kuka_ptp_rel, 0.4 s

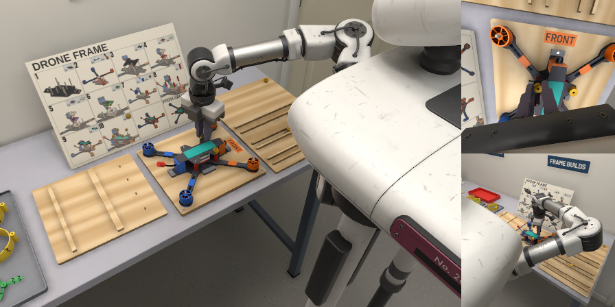R joints 49 109 -90 118 -73 81 135, 661 81 74, 0 0 -100, -93 -37 0, 15. Torso joints 597. Base. Camera -49 486 800, 58 -41 -70, -56 -83 2

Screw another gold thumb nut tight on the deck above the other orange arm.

PTP_REL {A1 -0.14, A2 -0.66, A3 0.39, A4 0.04, A5 -0.64, A6 0.79, A7 -8.63}
GRIP(29.8)
